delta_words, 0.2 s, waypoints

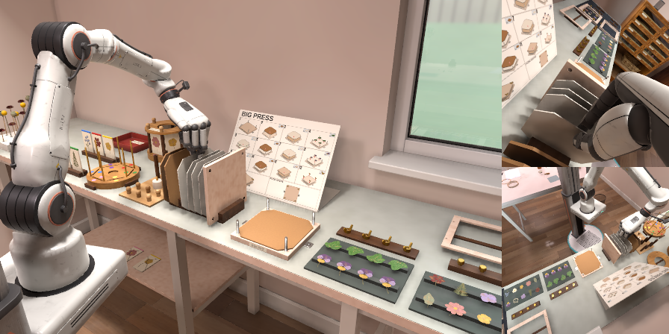R -191 474 1226, -1 100 -1, 81 0 -59, 0, tips 22 55 177, 24 76 179, 9 62 105, -14 57 94, -30 55 85. Base. Camera 664, -1 39 92, 100 2 0

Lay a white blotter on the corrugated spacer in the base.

R right 2 up 10 near 2 open 1t500506498i501493498m500500500r500500499l500501498 B500500500
